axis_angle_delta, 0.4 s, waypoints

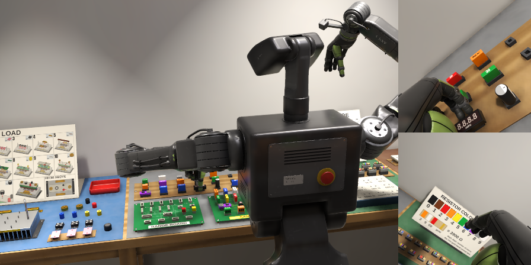R 424 -284 469, 0 0 -100, 100 0 0, 96, tips 15 -12 123, 21 106 124, 4 106 125, -13 107 122, -28 104 102. L 540 201 22, 5 1 -100, -100 0 -5, 26, tips 15 -26 124, 23 -67 125, 7 -67 125, -10 -40 67, -22 -39 60. Base. Camera -997 371 753, 94 -11 -31, -13 -99 -5

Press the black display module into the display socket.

right position: 0.0 0.0 0.0; thumb: 0.0 0.0 0.0
left position: 0.0 -0.1 0.0; gripper: 1.7; thumb: 0.0 -0.4 0.0; index: 0.0 0.4 0.0; middle: 0.0 0.5 0.0; ring: 0.0 0.0 0.0; little: 0.0 0.0 0.0
base: 0.0 0.0 0.0
